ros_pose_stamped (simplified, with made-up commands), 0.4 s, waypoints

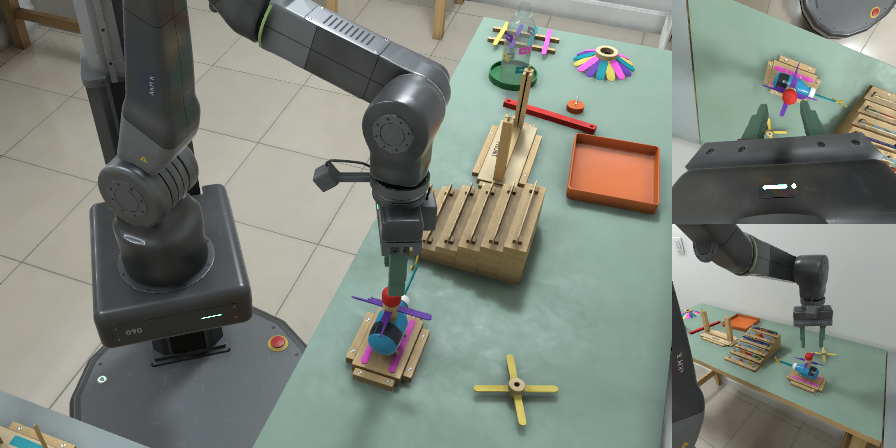R 405 292 965, 8 -2 -100, -97 22 -9, 46. Camera 1051 50 1685, -71 18 -68, 25 97 0
pose: {position: {x: 0.4055, y: 0.2924, z: 0.9647}, orientation: {x: -0.623, y: 0.781, z: -0.035, w: 0.026}}
gripper: {position: 0.0460}

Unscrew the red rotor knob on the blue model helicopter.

pose: {position: {x: 0.4011, y: 0.2935, z: 0.9372}, orientation: {x: -0.519, y: 0.855, z: -0.002, w: 0.001}}
